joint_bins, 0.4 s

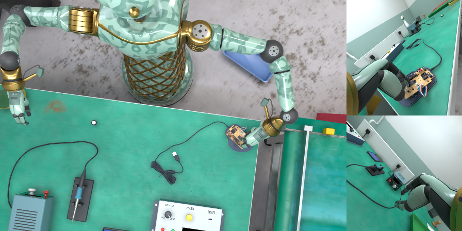R joints 158 109 50 123 75 62 -166, 398 -330 904, 40 5 -92, 91 11 40, 10, tips 12 23 105, 13 56 105, 5 37 62. L joints 93 92 73 73 -33 -62 -72, 360 395 776, 9 -27 -96, -80 56 -23, 0, tips 18 -37 67, 14 -40 105, 5 -37 62. Torso joints 536. Camera 443 167 2066, -10 -2 -99, -14 99 -1

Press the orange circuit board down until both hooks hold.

128 127 127 128 128 127 129 34 128 128 128 128 128 128 128 128 128 122 123 120 122 142 133 114 0 128 128 128 128 128 128 128 128 128 128
